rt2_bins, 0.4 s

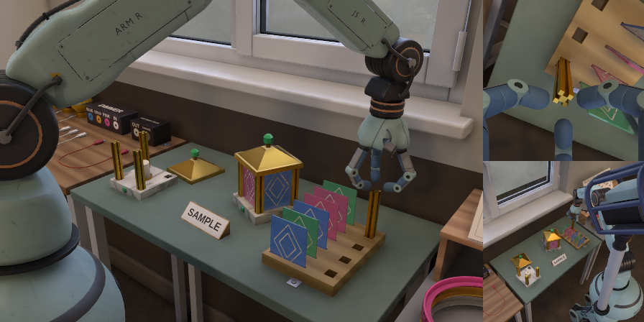R 531 -256 137, 0 1 -100, -1 100 1, 29, tips 0 -23 132, 19 11 133, -19 11 133. Base. Camera -244 -576 547, 69 60 -41, 65 -76 -1

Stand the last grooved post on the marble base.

0 128 128 84 128 128 128 202 128 128 128 128 128 128 128 128 128 128 128 128
